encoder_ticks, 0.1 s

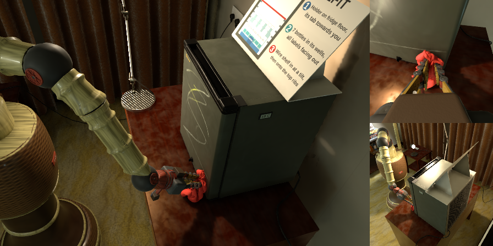R joints 30 39 40 72 -84 -38 41, 753 -217 856, 69 31 -65, 40 -92 -1, 15. Torso joints 266. Base. Camera 561 -840 1780, 15 71 -69, 98 -17 5
2386,2488,2499,2865,1093,1615,2516,15,266,0,0,2048

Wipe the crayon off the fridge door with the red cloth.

2425,2541,2448,2825,1034,1602,2563,8,266,0,0,2048
